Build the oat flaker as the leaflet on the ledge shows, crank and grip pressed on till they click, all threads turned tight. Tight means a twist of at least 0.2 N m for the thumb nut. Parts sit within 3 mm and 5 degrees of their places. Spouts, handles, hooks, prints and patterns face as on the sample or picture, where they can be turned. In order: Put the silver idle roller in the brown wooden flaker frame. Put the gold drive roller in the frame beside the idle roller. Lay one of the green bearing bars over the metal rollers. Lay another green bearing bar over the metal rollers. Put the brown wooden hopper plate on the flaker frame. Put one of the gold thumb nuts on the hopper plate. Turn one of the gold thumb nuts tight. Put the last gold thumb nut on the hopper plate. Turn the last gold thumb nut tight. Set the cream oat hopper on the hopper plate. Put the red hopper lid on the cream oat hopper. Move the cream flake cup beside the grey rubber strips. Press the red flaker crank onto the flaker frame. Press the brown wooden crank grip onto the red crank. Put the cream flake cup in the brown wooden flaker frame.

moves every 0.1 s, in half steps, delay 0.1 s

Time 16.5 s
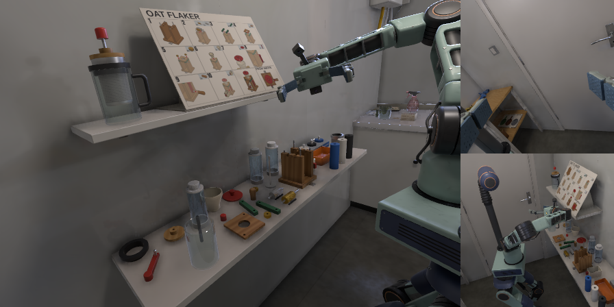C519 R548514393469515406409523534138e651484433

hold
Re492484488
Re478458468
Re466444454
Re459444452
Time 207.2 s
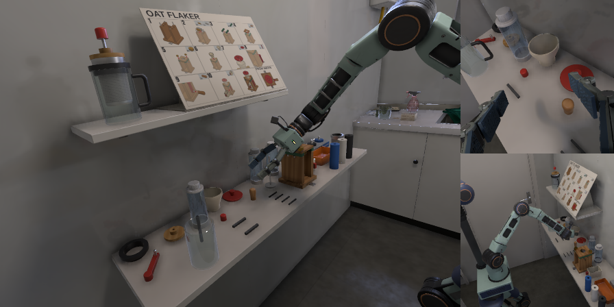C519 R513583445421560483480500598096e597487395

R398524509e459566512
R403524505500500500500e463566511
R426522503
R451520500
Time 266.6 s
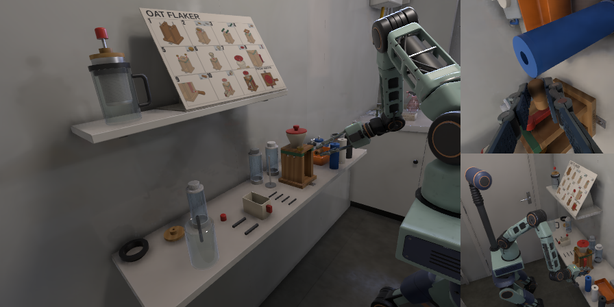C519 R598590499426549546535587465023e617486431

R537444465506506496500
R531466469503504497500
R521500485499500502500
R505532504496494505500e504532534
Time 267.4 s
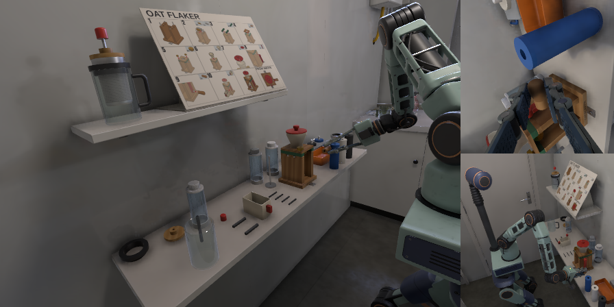C519 R603590496423548543535587465023e620484430

R490512513
R499504504500500500500
hold
hold
R500494483501504496500
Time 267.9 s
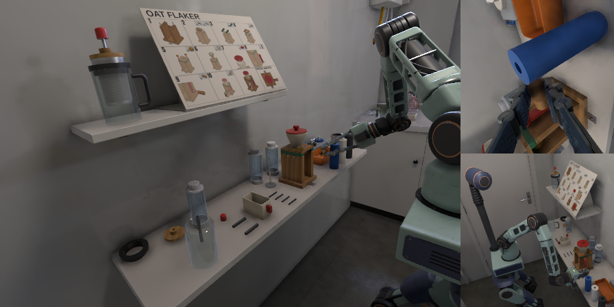C519 R602593499422548541535587465023e620489434

R497486469504508495500
R491476468505510493500
R485476483502508494500
R478498506
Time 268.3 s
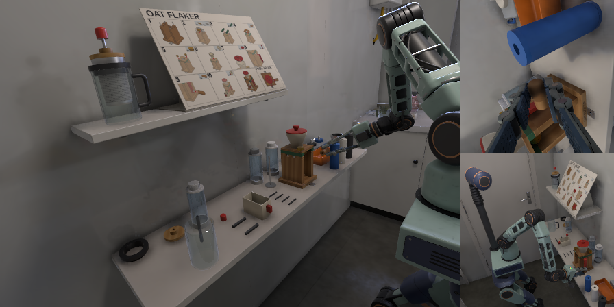C519 R601590494426549546536587465023e618482428

R476528529499498504500
R474552539498496506500
R474562533498496506500
R475550520499496504500
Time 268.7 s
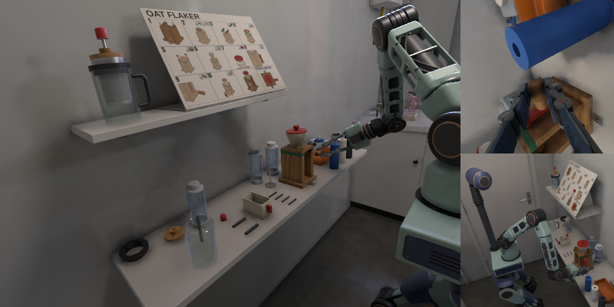C519 R596594499425549545535587465023e617486432

R479532509
R488514502
R496504499
hold
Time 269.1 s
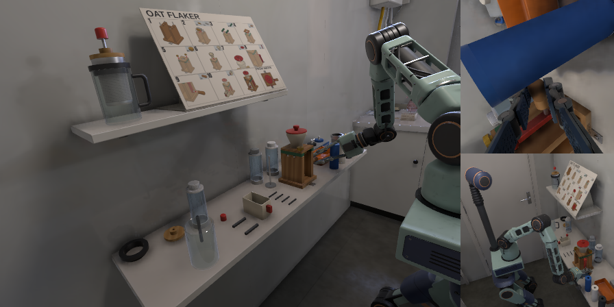C519 R591602502424548543535587465023e616494437

hold
hold
R497500497
R494502493
R492502493e489498500
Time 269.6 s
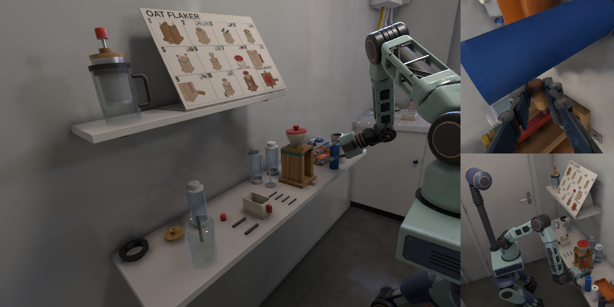C519 R591602501424548544535587465023e616493437

R492500493
R492500493
R492500493
R492500493
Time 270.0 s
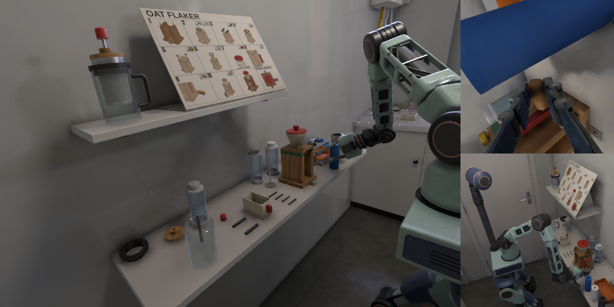C519 R589602500424548544535587465023e614493437

R492500493
R492500493
R492500493
R492500493
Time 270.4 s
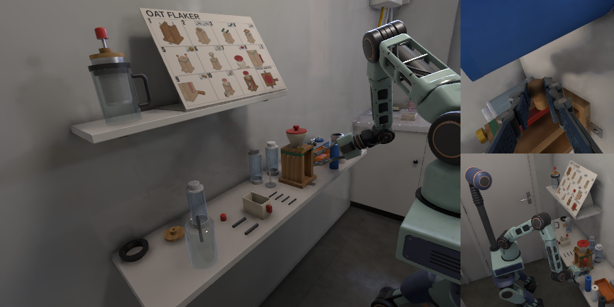C519 R588602498424548544535587465023e614492436

R492500493
hold
R500500500
R499500502
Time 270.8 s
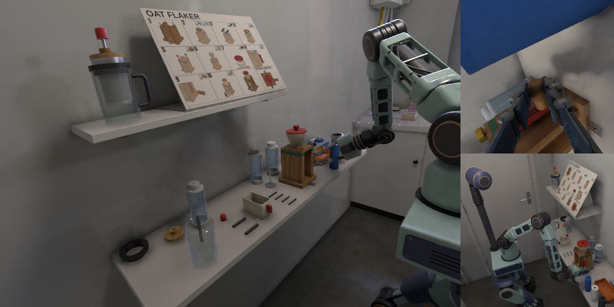C519 R587602497424548544535587465023e613491436

hold
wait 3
R497500497
R494500493
R492500493
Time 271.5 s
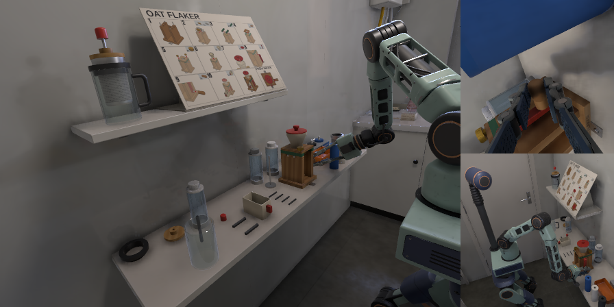C519 R587602498424548544535587465023e614492436

R488500491
hold
hold
hold
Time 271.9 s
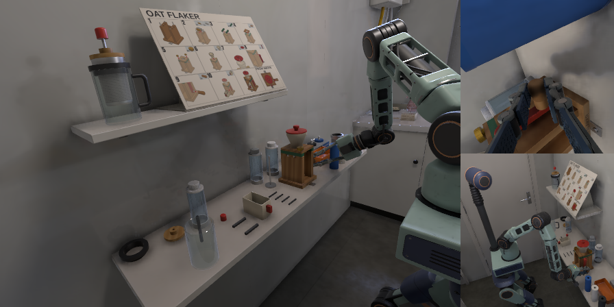C519 R587603497425548545534587464023e613491436

R494498500
R497498501
R499498502
hold
hold
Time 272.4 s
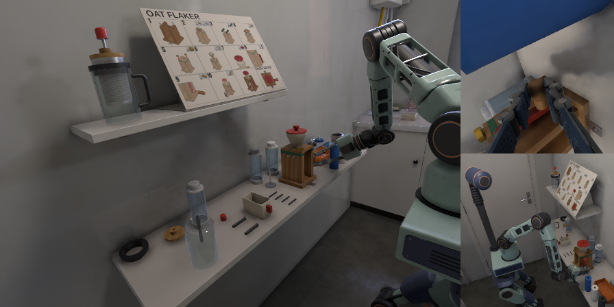C519 R587603497424548544535587465023e614492436

R500498504
R504498506
R504498506
hold
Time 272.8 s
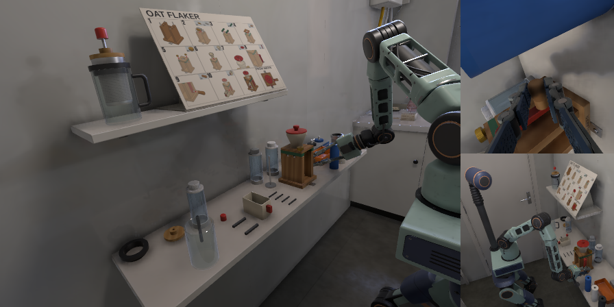C519 R587603498424548543535587465023e614492436

hold
R501500503500502500516
hold
hold
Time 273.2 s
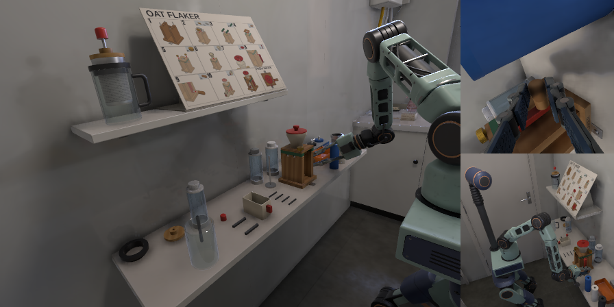C519 R587602498424548544535587465032e614492436

hold
hold
hold
R516490491
R531480482
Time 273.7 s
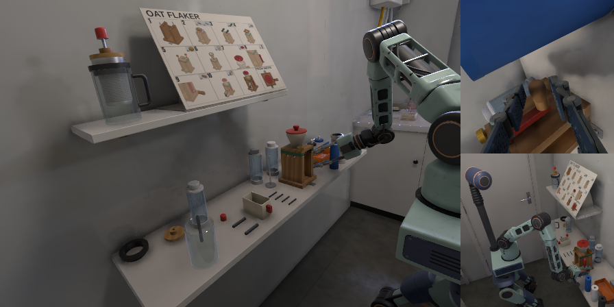C519 R588602498424548544535587465040e614492436

R539476479
R540472475500498500500
R545462462498492499500
R547450446503484493497
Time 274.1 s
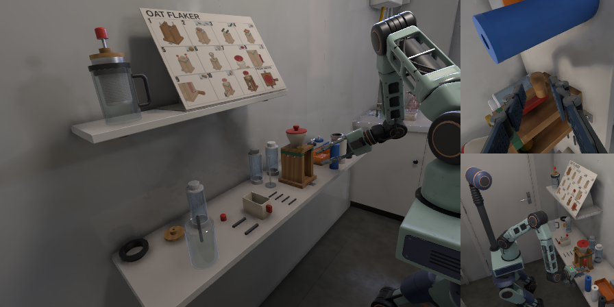C519 R596596492424548543535587465040e618488433

R526440439525468475497
R499434437545454457497
R470434439553448452500
R449434439553446452500
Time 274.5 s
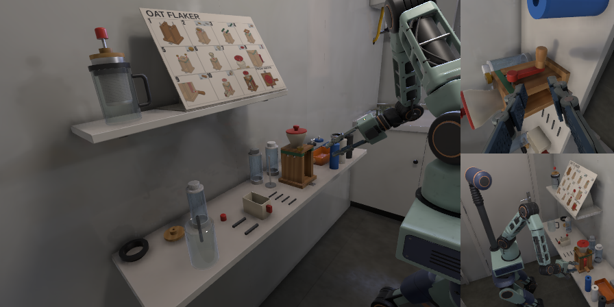C519 R600583479426557536560580496035e617474421

R435440442548448454500
R424446447545450456495
R418458453544454459500
R411466454541456460500
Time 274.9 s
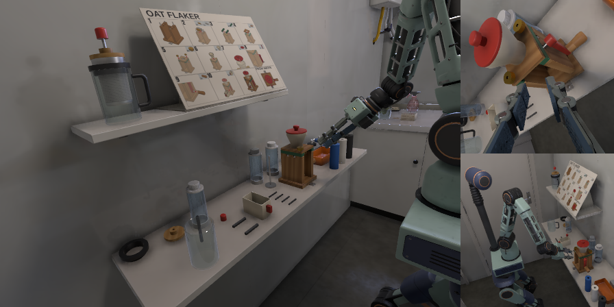C519 R585571467436569533575548547030e611458393

R405480458540456458500
R403494464540460460495
R406518472528478472500
R413536476514496486500
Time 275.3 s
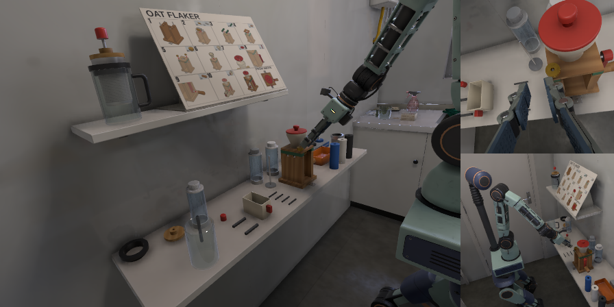C519 R564567459447577537564507576025e613453372

R436550483506506496500
R459556490503510499500
R472558495502512501500e444514538
R478568500502512501500e423522543
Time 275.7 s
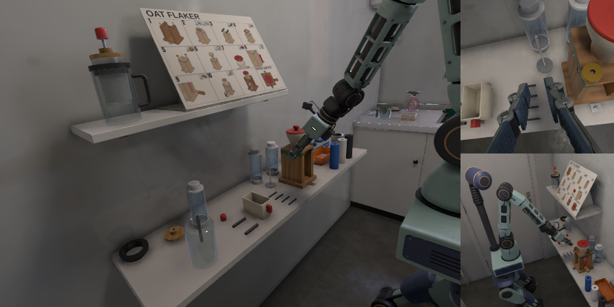C519 R551578456453577543568501574025e606454377

R488584504502512501500
R499576508504510500500
R505554509504508500500
R505528504
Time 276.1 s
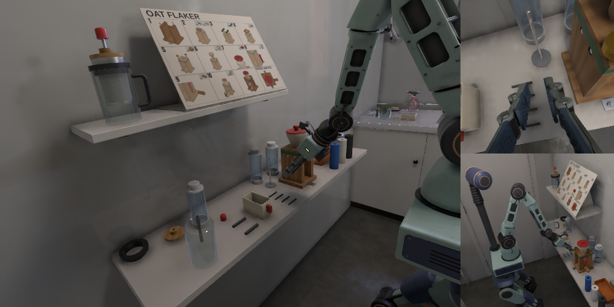C519 R548595456456576548573499568025e587461387

R502510501
R500502500
hold
R500500500
B499502500
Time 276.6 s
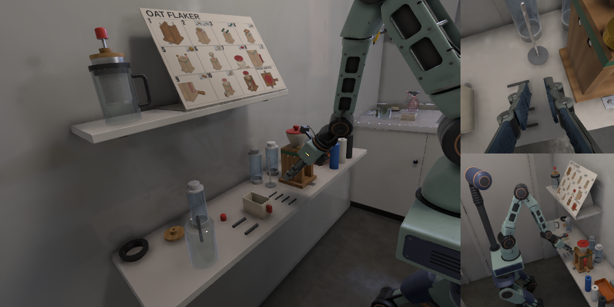C519 R548597457456576548574499568025e582463389

B496507500
B492513500
B488518500
B485523500
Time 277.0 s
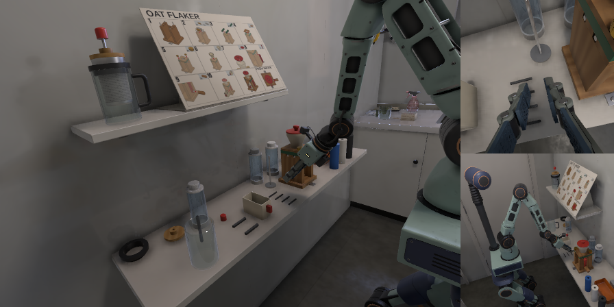C519 R548597454456576548574499568025e582463386

B483528500
B481532500
B479534500
B478535500
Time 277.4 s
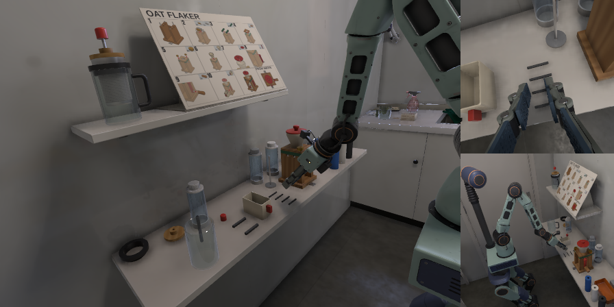C519 R544597440456576548574499568025e578463373

B478534500
B479534500
B480532500
B482529501
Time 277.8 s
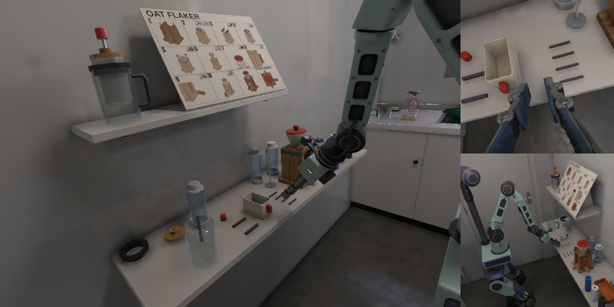C519 R539597423456576548574499567025e573463355

B484525501
B487521500
B491516500
B494510500
